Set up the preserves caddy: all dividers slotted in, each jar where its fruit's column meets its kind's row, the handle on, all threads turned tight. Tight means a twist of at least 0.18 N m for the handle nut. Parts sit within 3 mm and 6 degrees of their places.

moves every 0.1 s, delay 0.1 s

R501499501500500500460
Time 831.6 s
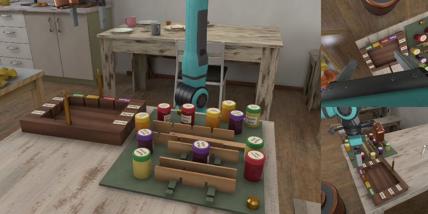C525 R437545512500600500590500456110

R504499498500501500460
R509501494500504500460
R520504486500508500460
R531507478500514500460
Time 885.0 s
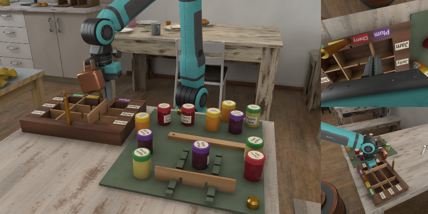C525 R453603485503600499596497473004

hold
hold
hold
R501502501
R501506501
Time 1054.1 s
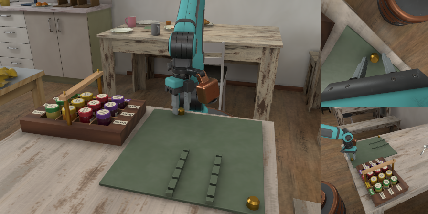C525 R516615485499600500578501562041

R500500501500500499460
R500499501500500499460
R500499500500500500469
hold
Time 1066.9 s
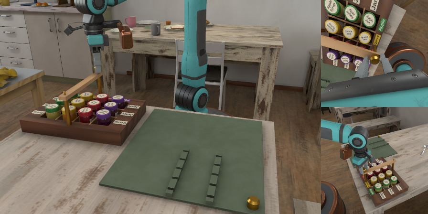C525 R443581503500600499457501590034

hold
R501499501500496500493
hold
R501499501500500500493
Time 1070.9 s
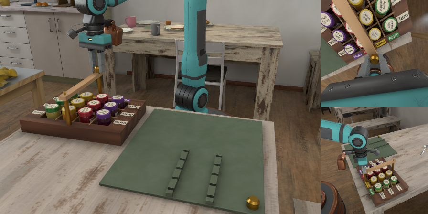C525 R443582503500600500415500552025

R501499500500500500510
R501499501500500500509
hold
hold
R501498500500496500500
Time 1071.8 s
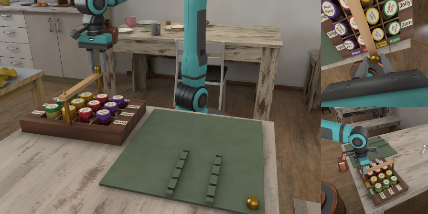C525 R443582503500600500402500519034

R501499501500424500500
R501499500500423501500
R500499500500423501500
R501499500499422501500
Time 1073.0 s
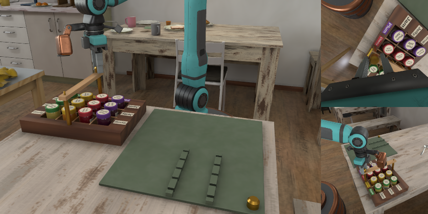C525 R443582503500600500567500426034

R501499500500423500500
R501499500500423500500
R501498501500422500500
R501498501500422500500
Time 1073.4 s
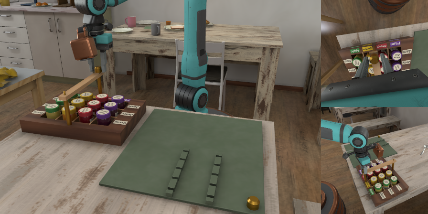C525 R443582503500600500600500499034

R501499501500423500500
R501499501500423500500
R501499501500423500500
R500499500500422500500
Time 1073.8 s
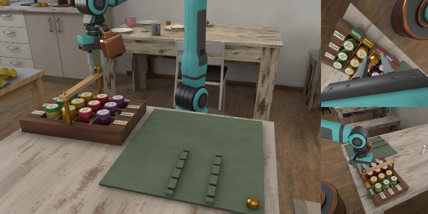C525 R443582503500600500568500573034

R500499500500422500500
R500499500500423500500
R501499501500423500500
R501499501501427500500
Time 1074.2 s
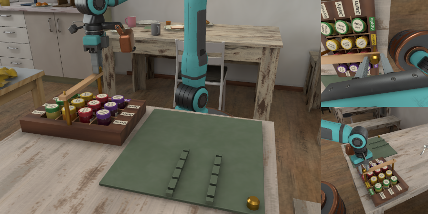C525 R443582503500600499492501600034

R501499501501445500500
hold
hold
R501498500500496500493
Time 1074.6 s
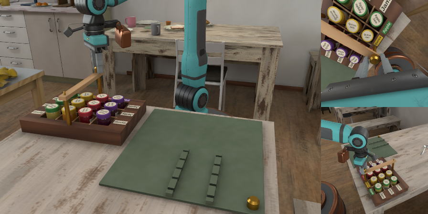C525 R443582503500600500447500585034

hold
R501499500500500500493
R501499501
R501499501500500500493
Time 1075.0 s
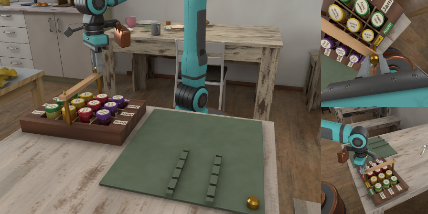C525 R443582503500600500446500584024

hold
R501499501500504500500
R501499501500523500500
R501499501500546500500
R501499501500564500500
R501499500500573500500
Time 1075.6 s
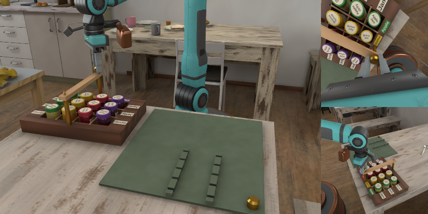C525 R443582503500600500471500596024

R501499500500576500500
R501499500500577500500
R501499500500577500500
R501499500500577500500
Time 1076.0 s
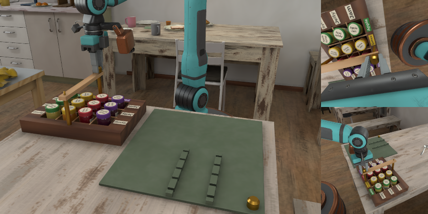C525 R443582503500600500549500587024

R501499500500578500500
R501499500500578500500
R501499500500578500500
R501499500500577500500
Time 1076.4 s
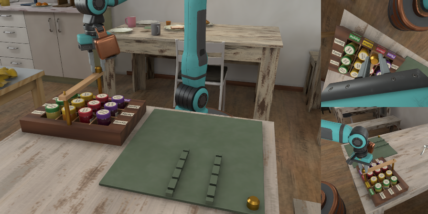C525 R443582503500600500598500522024

R501499500500577500500
R501499500500577500500
R501499500500578500500
R501499500500578500500
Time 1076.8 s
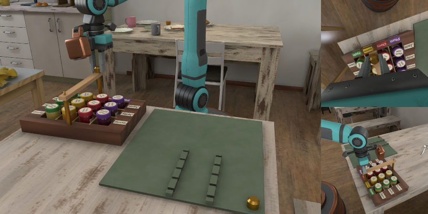C525 R443582503500600500582500443024

R500499500500578500500
R500499500500577500500
R500499500500577500500
R500499500500577500500
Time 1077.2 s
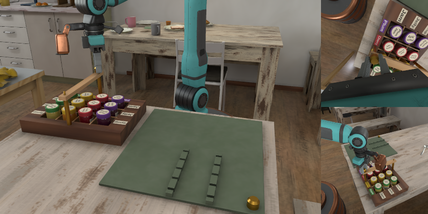C525 R443582503500600500513500401024

R500499500500578500500
R500499500500578500500
R500499500500578500500
R500499501500577500500
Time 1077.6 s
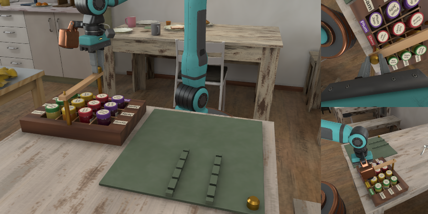C525 R443582503500600500435500424024

R500499501500577500500
R501499501500577500500
R501499501500577500500
R501499501500574500500
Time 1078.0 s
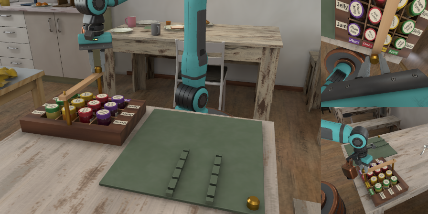C525 R443582503500600500400500496024

R501499501500555500500
hold
hold
hold
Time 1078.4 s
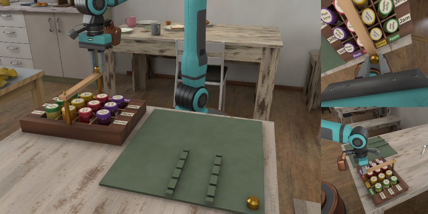C525 R443582503500600500414500551024

hold
hold
R501499501500500500510
hold
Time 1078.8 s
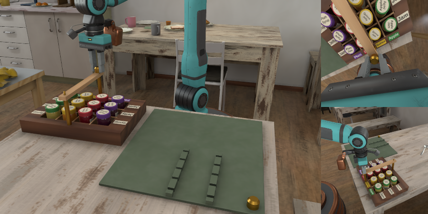C525 R443582503500600500415500552026

hold
hold
R501499500500496500500
R501499500500477500500
R501499500500455500500
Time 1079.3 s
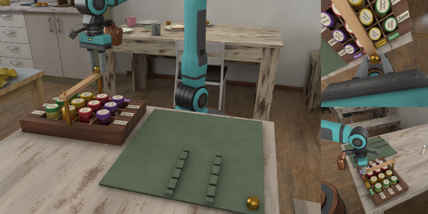C525 R443582503500600500414500551034

R500499501500436501500
R500499501500427501500
R501499501500424501500
R501498500500423500500
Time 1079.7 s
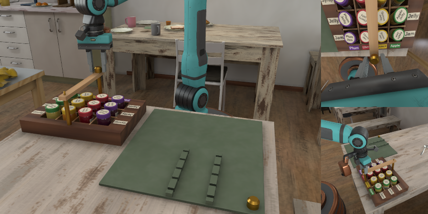C525 R443582503500600500401500489034

R501498500500422500500
R501498500500422500500
R501499501500422500500
R501499501500423500500
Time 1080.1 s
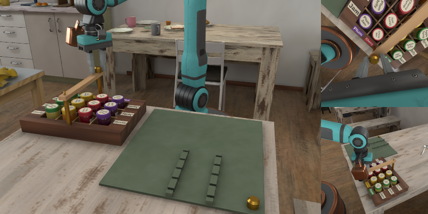C525 R443582503500600500442500419034

R501499501499423500500
R501499501499423500500
R501499501499423500500
R501499501499422501500
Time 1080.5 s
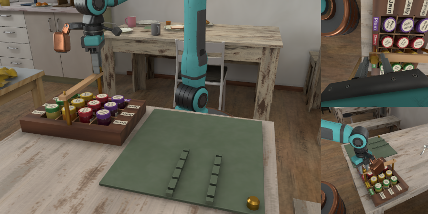C525 R443582503500600500521500402034

R501499501500422501500
R501499501500422500500
R501499500500423500500
R500499500500423500500
